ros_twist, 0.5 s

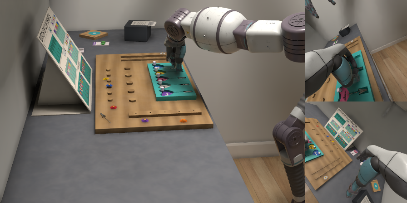R 537 -547 283, 0 0 -100, 100 0 0, 119, tips 21 -14 152, 30 130 154, 6 130 155. L 614 -195 43, -4 -6 -100, 24 97 -7, 0, tips 24 -44 133, 27 -69 135, 9 -54 85. Camera 1542 1374 696, -43 -81 -40, -88 47 0

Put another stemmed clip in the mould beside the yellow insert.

right_twist: {linear: {x: 0.000, y: 0.000, z: 0.000}, angular: {x: 0.00, y: 0.00, z: 0.00}}
right_gripper: {position: 0.119}
right_thumb: {thumb_x: 0.000, thumb_y: 0.000, thumb_z: 0.000}
right_index: {index_x: 0.000, index_y: 0.000, index_z: 0.000}
right_middle: {middle_x: 0.000, middle_y: 0.000, middle_z: 0.000}
left_twist: {linear: {x: 0.003, y: -0.002, z: 0.001}, angular: {x: 0.02, y: 0.05, z: 0.25}}
left_gripper: {position: 0.000}
left_thumb: {thumb_x: 0.000, thumb_y: 0.000, thumb_z: 0.000}
left_index: {index_x: 0.000, index_y: 0.000, index_z: 0.000}
left_middle: {middle_x: 0.000, middle_y: 0.000, middle_z: 0.000}
